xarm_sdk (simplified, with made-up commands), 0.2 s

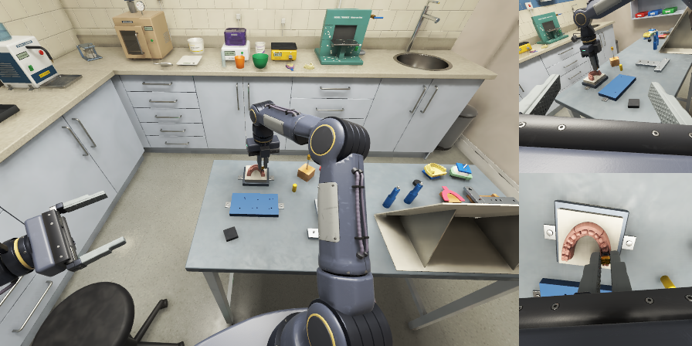R 613 -272 74, 1 0 -100, -19 -98 0, 11. L 411 169 248, 27 -96 -7, -93 -24 -29, 110. Base. Camera 49 -30 643, 66 -27 -70, -38 -93 0
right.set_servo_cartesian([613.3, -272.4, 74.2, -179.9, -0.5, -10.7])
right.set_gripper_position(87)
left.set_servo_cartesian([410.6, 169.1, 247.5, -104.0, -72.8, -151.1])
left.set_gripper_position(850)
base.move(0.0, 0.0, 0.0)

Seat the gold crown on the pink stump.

right.set_servo_cartesian([613.5, -271.8, 72.6, -179.9, -0.6, -10.8])
right.set_gripper_position(2)
left.set_servo_cartesian([410.8, 169.1, 247.5, -103.8, -72.7, -151.3])
